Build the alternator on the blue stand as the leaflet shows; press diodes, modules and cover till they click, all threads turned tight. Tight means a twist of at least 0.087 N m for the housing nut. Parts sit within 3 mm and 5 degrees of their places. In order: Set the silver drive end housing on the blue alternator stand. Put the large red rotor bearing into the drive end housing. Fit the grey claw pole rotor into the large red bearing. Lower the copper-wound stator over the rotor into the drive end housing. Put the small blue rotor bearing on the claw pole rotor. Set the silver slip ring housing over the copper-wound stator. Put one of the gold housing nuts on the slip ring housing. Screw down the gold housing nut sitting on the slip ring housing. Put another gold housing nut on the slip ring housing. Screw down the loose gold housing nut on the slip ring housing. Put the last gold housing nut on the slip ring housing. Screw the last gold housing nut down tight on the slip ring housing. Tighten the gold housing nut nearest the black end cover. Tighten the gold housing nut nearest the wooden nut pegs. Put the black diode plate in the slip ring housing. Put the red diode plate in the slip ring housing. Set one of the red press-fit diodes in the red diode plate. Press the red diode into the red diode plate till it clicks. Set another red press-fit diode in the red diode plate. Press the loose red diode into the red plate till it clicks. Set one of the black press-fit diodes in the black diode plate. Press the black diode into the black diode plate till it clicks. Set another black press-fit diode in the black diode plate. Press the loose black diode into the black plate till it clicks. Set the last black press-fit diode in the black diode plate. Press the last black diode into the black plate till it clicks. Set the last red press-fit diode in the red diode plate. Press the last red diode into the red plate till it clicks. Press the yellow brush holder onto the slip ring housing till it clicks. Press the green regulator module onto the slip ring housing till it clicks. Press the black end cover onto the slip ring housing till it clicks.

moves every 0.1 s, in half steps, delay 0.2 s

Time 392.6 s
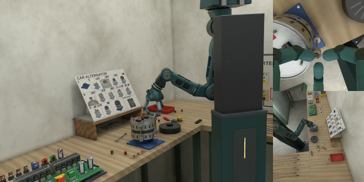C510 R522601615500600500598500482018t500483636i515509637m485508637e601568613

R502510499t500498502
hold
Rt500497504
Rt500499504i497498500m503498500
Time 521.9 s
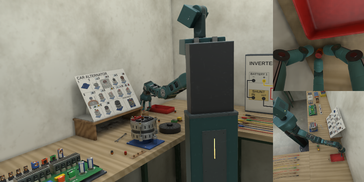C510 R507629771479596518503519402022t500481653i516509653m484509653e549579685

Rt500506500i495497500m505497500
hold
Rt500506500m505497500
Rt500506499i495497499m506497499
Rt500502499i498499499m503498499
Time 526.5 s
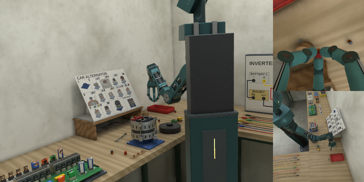C510 R527598729500600500491500400008t500488652i510506652m489506652e552582667

R500460500m514490491e500460500
R500462500m514490491e500460500
R500458500m514490491e500460500
R500460500m514490491e500460500
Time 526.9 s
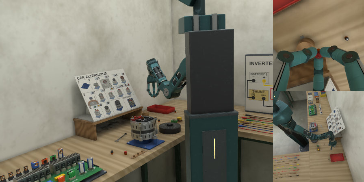C510 R527589729500600500491500400008t500488652i510506652m489506652e552573667

R500460500m514490491e500460500
R500460500m514490491e500460500
R500460500m514490491e500460500
R500460500m514490491e500460500
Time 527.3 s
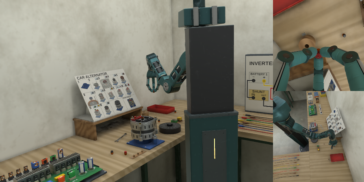C510 R527580729500600500491500400008t500488652i510506652m489506652e552564667

R502460499m514490490e500460500
R502462499m514489490e501462498
R500460500m514489490e500460500
R500462500m513490491e500460500
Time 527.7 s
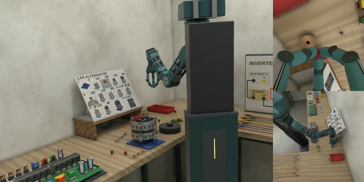C510 R527572729500600500491500400008t500488652i510506652m489506652e552555667

R500466500m513490491e501462498
R500474500m513489491e503466495
R500482500m513489491e501476496
R500492500m513489491
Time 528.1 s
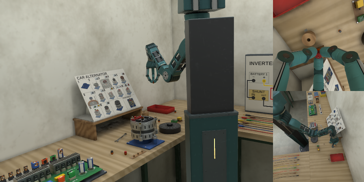C510 R527564729500600500491500400008t500488652i510506652m489506652e553547666

Rm513489491
Rm513489491
Rm513489491
Rm513489491
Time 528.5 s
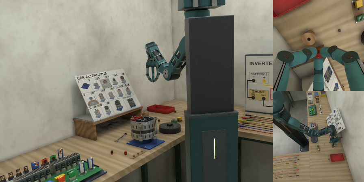C510 R527563729500600500491500400008t500488652i510506652m489506652e553546666

R499500496m513489491
R494504479500494500500m513489491
R488510458500486500500m513489491
R481516431500476500500m513489491
R475522407500468500500i490494494m513489491
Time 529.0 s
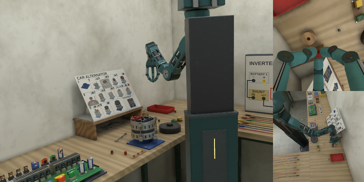C510 R526564726500600500494500400008t500488652i510506652m489506652e553548663

R471526394500464500500m513489491
R470528390500462500500m513489491
R470528390498462501500m513489491
R471528392498462501500m513489491
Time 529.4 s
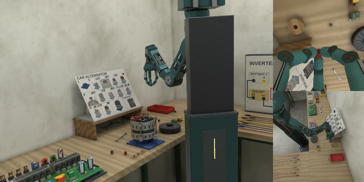C510 R521569705500600501518501402008t500488652i510506652m489506652e555558648

R470528390498460501500m513489491
R470526390498462501500m513489491
R470528390498462501500t499510495m513489491
R469528392499462498500t499510495m513489491
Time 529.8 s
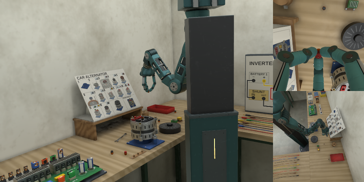C510 R514575681500600501546501411008t500488652i510506652m489506652e561564633

R471528392498462499500t499510495m513489491
R471528392498462501500t499510495m513489491
R471528392498462501500t499510495m513489491
R468526391498462501500t499510495m513489491
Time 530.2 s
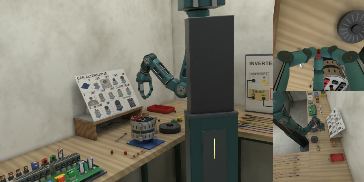C510 R508581657501600501570500428008t500488652i510506652m489506652e567567623

R468528391498462501500t499510495m513489491
R469528392498462501500t499510495m513489491
R472526398498464501500t499510495i490494495m513489491
R475524407498468501500t499510495m513489491
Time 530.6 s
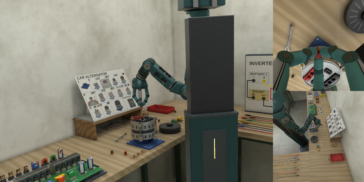C510 R501588633501600501587500451008t500488652i510506652m489506652e570568618

R479518431498476501500t499510495m513489491
R485510454499484502500t499510495m513489490
R492504479t499510495m513489491
R498502494498498501500t499510495m513489491
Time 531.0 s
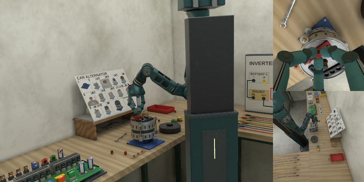C510 R497592615501600501596500471008t500488652i510506652m489506652e570567615

Rt499510495m513489491
Rt499510495m513489491
Rt499510495m513489491
R501502502497500503500t499510495i490493494m513489491
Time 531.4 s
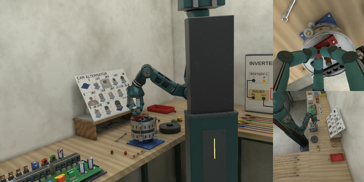C510 R496593614500600501596500473008t500488652i510506652m489506652e570567615

R502506501494500508500t499510495m513489491
Rt499510495m513489491
Rt499510495m513489491
Rt499510495m513489491
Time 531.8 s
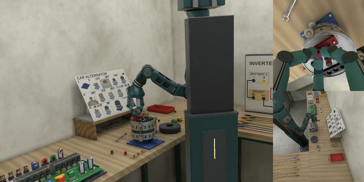C510 R496593614497600498596503473008t500488652i510506652m489506652e573568616

Rt499510495m513489491
Rt499510495m513489491
R500506500t499510495i490493494m513489491
R500510500t499510495i490493494m513489491
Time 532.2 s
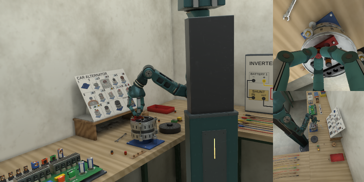C510 R496593614496600498596503473008t500488652i510506652m489506652e573568616

R502508499t499510495i490493494m513489491
Rt499510495i490493494m513489491
Rt499510495i490493494m513489491
R498502501t499510495i490493494m513489491
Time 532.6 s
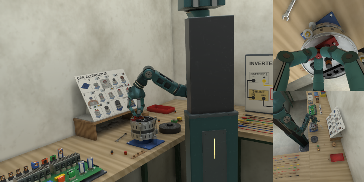C510 R496595614496600498596503473008t500488652i510506652m489506652e574568616

Rt500508497i492495496m510491494
R498500501t500503499i497498499m503497498
R498498501t500499500i501500500m499500500
Ri501501500
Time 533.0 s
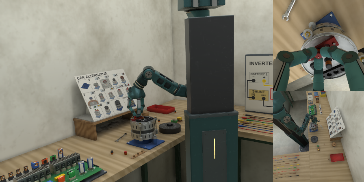C510 R496595614497600498596503473008t500488652i510506652m489506652e573568616

Rt500498499i502501499m499501499
R500500500t500498500i502501500m498501500
R500498500t500497500i502501500m498501500
R500490500t500498500i502501500
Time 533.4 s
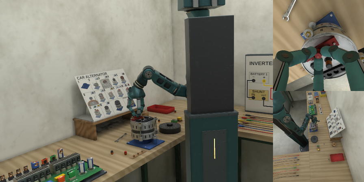C510 R496594614497600498596503473012t500486652i512507652m487507652e573568616

R500480500t500499500
R500474500
R500474500t500499500
R500484500
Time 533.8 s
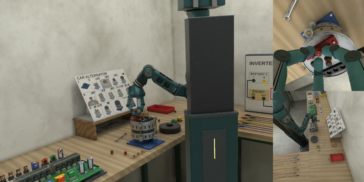C510 R496592614496600498596503473016t500484652i514508652m486508652e571568616

Rm499500500
hold
Ri501500500
Rt500502500i499499500m502499500
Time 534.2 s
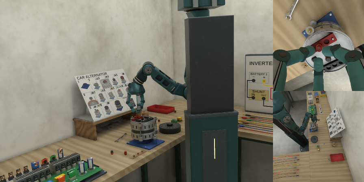C510 R496589614497600498596503473017t500483652i514508652m485509652e570568616

R500502500501500498500t500504500i497498500m504498500
hold
R500502500501500498500t500504500i496498500m504497500
R500502500501500498500t500504500i496498500m504497500
R498502501501500498500t500504500i496498500m504497500
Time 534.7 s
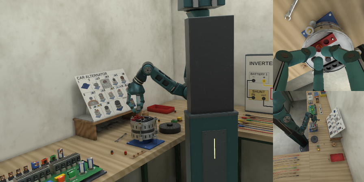C510 R496589614498600499596502473010t500487652i512507652m489506653e570567615

R499504502501500498500t500504500i496498500m505497500
R501506502501500498500t500504500i496498500m505497500
R500508500t500504500i496498500
R500510500t500501500i499499500m502499499
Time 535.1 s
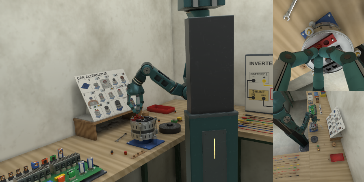C510 R496590614500600500596500473001t500491652i508505653m493504653e569567615

R502510499t500504498i494497497m507496496
Rt500505498
R500504500t500505498
R500504500
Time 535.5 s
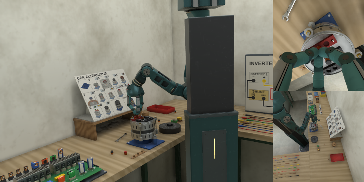C510 R496591614500600500596500473000t500492653i507504653m493504653e570567615

R502504499
R502510499
R501516502
R501522502t500510495i486492492m515491491
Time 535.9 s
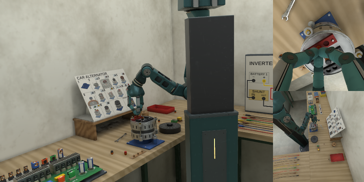C510 R496592613500600500596500473000t500492653i507504653m493504653e570567615

R499526502t500525483i470482474m532481472
R497530503t500536470i458476453m543475450
R497534503t500536468i457475448m545474446
R499532502i457475449
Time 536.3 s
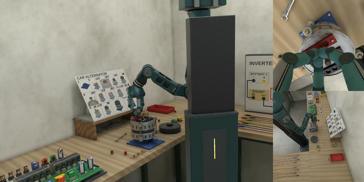C510 R496593613499600500596501473000t500495651i507504652m493504653e571568615

Rt500535470
hold
R499530502
R499524502
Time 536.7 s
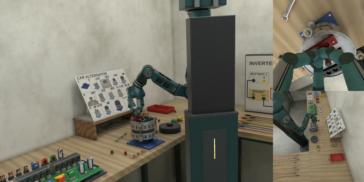C510 R496593613498600499596501473000t500495651i507504652m493504653e571568616

R499516502
R499508502
R499502502
R501500502
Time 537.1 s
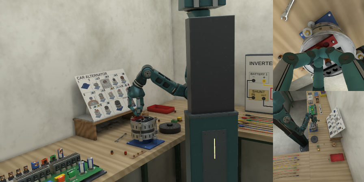C510 R496593613500600499596500473000t500495651i507504653m493504653e571568615

hold
hold
Rt500534470i457475450m544474447
R498500501t500525480i465480466m536479464
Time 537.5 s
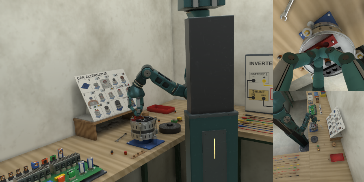C510 R497593613500600499596500473000t500495651i507504653m494504653e571568615

Rt500505494i487492489m513492488
Rt500490501i506503499m494503499
Rt500488502i509505500m491505499
Ri510506501m491505501
Ri506503501
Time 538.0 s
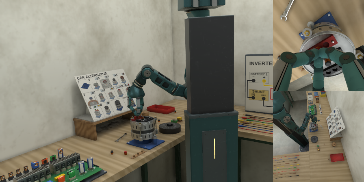C510 R496593614500600500596500473002t500491651i508505651m492504651e571568615

Ri502501501m498501501
hold
hold
R500498500
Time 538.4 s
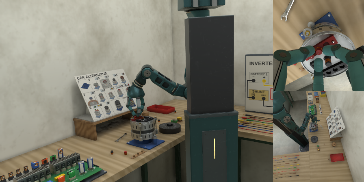C510 R496593613500600500596500473019t500483653i516509653m485509653e571568615

R500490500
R500480500
R500476500
R500478500
hold
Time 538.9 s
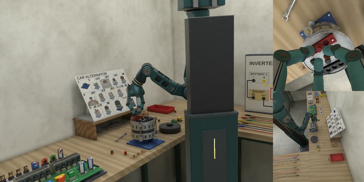C510 R496590613500600500596500473018t500483653i515509653m485509653e569567615

R501496502
hold
R500500500
hold
hold
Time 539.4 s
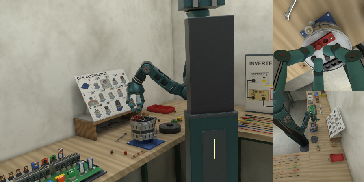C510 R496588614500600500596500473018t500483653i515509653m485509653e568567615

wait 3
R503504520502508499500t500498500i501501500m498501500
R506510546502516501500
R508518576504522501500
R513522600505528503500
R518522611505532503500
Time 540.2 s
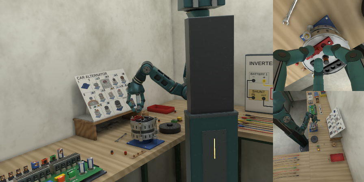C510 R497590620500600501594501466021t500481653i516509653m484509653e570567617

R523522614507532504500
R525524614507532504500
R528524612507532504500
R532522611507532504500
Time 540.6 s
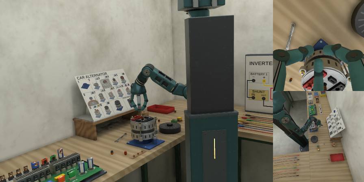C510 R501595645498600505583504445022t500481653i516510653m483510653e574568619

R537522612507530504500
R541522611507530504500
R544520608505530505500
R548520607505530505500
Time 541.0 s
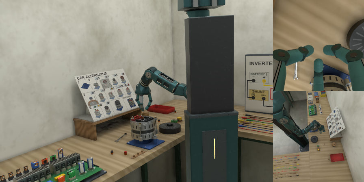C510 R508600669497600509568509427022t500481653i516510653m483510653e576568621

R550520607506530507500
R554520606508528506500
R557520603508528506500
R561520602506528507500
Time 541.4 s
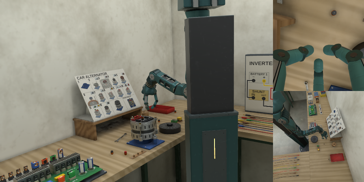C510 R519604692495599513550514414022t500481653i516510653m483510653e575568625

R562520599504528507500
R567520596505528505500
R569518595505528505500
R573518594506528507500
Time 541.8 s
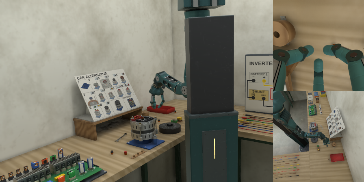C510 R532609714493598517530518406022t500481653i516510653m483510653e574566633

R577518591504528507500
R579520586504528507500
R583518583504528507500
R581518576504526507500
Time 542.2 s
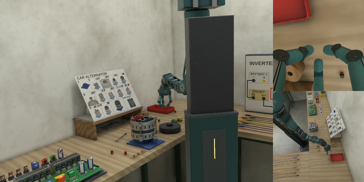C510 R548613735492597521509522403022t500481653i516510653m483510653e575564644

R576516566504522507500
R559512548504518505500
R538508531503512503500
R518504514
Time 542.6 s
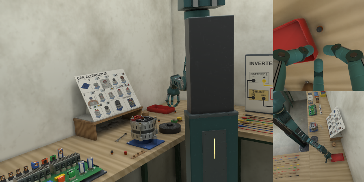C510 R565617750491597524490523403022t500481653i517510653m483510653e578560655

R505500505502502499500
hold
hold
R496520501
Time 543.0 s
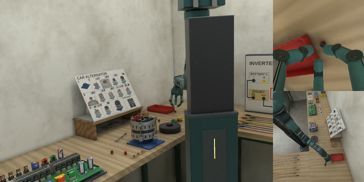C510 R569618753491596526486524404022t500481653i516510653m483510653e579559656

R494540502
R494542502
R496536501
R498530501
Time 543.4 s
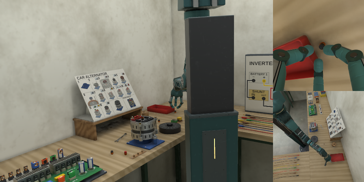C510 R568623753491596526486524404022t500481653i516510653m483510653e578558658

R500526500
R500516500
hold
hold
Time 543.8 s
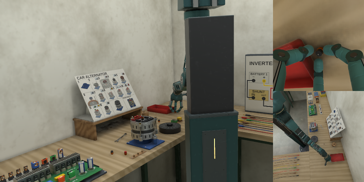C510 R568629753491596526486524404022t500481653i516510653m483510653e578557660

Rt500503500i497498500m503498500
Rt500505500i495497500m505497500
Rt500505500
Rt500505500i495497500m505497500
Rt500505500i495497500m505497500
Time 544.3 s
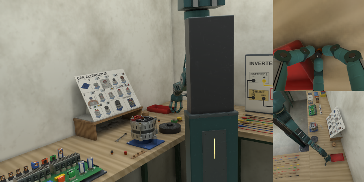C510 R568630754491596526486525404014t500485653i513507653m487508653e578557660

Rt500502499i497498498m503498498
Rt500506497i492495495m508495495
Rt500510494i487492491m513492491
Rt500511494i486492491m514492491
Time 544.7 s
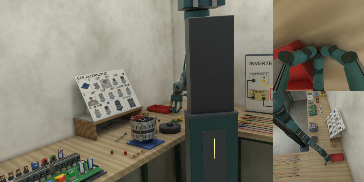C510 R568629753491596526486525404010t500487653i511506653m488507653e578557660

hold
Ri488493493
hold
hold
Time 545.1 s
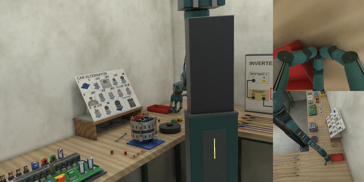C510 R568630754491596526486525404008t500488652i510506652m489506652e578557660

R500496500
R500492500
R500488500
R499486498
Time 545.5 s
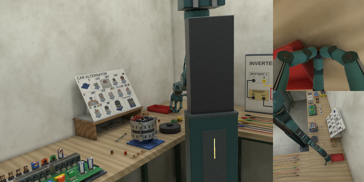C510 R568629754491596526486525404008t500488652i510506652m489506652e578557659

R497484488499498498500
R491484475499496498500
R481480453498494499500
R471474431497492497500
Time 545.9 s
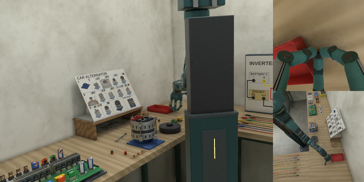C510 R567625751491596526487525404008t500488652i510506652m489506652e578559655

R463470411497492497500
R460468399495492497500
R459470393495490495500
R457470394495490495500
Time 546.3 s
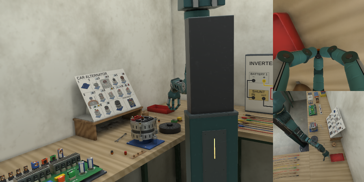C510 R560619733492597523493523403008t500488652i510506652m489506652e578566638

R457470394495488495500
R457470394493488496500
R457472394493486496500
R456472392495482495500
